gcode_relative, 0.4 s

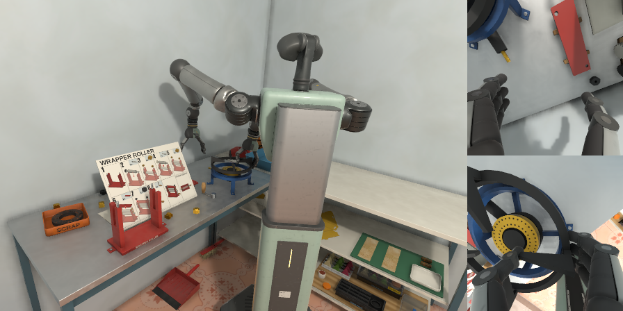R 399 181 132, -2 17 -98, 14 -98 -18, 73, tips 0 -45 145, 23 41 147, 0 46 147, -23 42 147. L 485 505 156, -1 0 -100, -40 92 0, 122, tips 0 71 145, 23 -69 146, 0 -69 147, -23 -69 147. Base. Camera -984 235 655, 94 1 -33, 3 -100 6

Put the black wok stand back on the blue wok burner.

T1 G91 G1 X0.0 Y-0.8 Z-9.6 A0.0 B0.0 C0.0 S58.2
T2 G91 G1 X0.0 Y0.0 Z0.0 A0.0 B0.0 C0.0 S122.7
